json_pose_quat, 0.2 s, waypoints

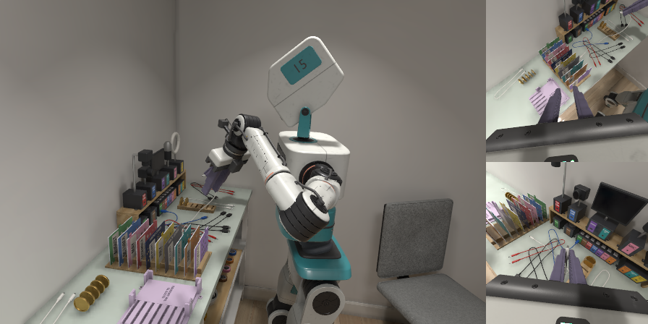R 433 -397 222, 71 30 -63, 39 -92 0, 10. L 386 192 379, 38 -37 -85, -70 -71 0, 30. Base. Camera 338 1177 767, -5 -96 -29, -100 3 5
{"right": {"position": [0.433, -0.397, 0.222], "rotation": [0.083, -0.886, -0.178, -0.420], "gripper": 0.010}, "left": {"position": [0.386, 0.192, 0.379], "rotation": [0.106, 0.889, -0.365, 0.255], "gripper": 0.030}, "base": [0.000, 0.000, 0.000]}

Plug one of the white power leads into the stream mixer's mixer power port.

{"right": {"position": [0.399, -0.516, 0.282], "rotation": [0.011, -0.880, -0.020, -0.474], "gripper": 0.000}, "left": {"position": [0.387, 0.192, 0.379]}}
